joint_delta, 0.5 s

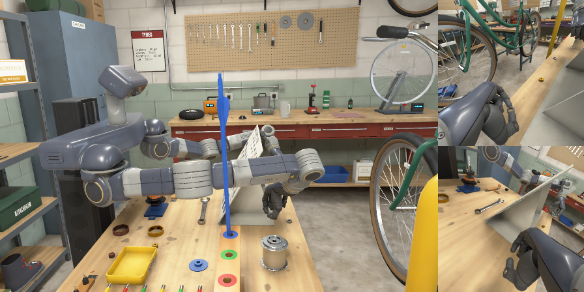R joints 16 101 -104 33 145 -105 -82, 544 -125 936, -24 -8 -97, -32 95 0, 4, tips 18 33 106, 18 61 108, 7 44 74, -10 40 66, -21 39 60. L joints 47 78 -53 36 100 -91 -31, 594 347 885, -26 -46 -85, -87 49 0, 3, tips 18 -33 106, 18 -59 108, 7 -44 64, -10 -41 57, -21 -41 52. Torso joints 445. Base. Camera 522 -990 1393, -13 96 -26, 99 13 -3

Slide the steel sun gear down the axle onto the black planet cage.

R499501500499500499500501t500500500i500500500m500500500r500500499l500500500 L490579519423525388441497t500494497i501506496m500500499r499498499l500499499 T499 B500500500
